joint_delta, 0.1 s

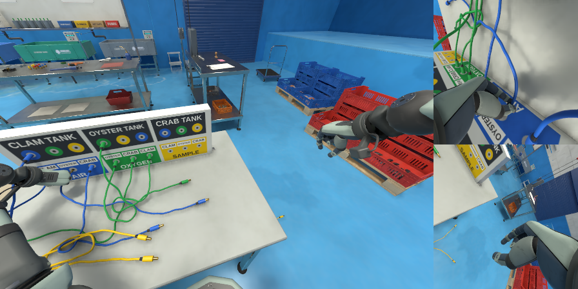R joints 152 54 64 108 75 -15 -64, 474 -271 1079, 8 -19 -98, 91 42 0, 11, tips 13 22 104, 13 56 105, 5 36 62, -8 34 55. L joints 139 45 -61 72 -58 -22 -113, 402 661 872, 41 56 -72, -40 82 41, 0, tips 10 -30 105, 14 -45 106, 6 -38 53, -8 -36 47. Torso joints 628. Base. Head 7 41. Camera 134 10 1369, 74 9 -66, 12 -99 0

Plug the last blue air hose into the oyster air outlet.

R497498499497498501499501t500499500i500501500m500500501r500500500 L498497507500495509489500t504477491i504521490m500500500r500500500 B500500500
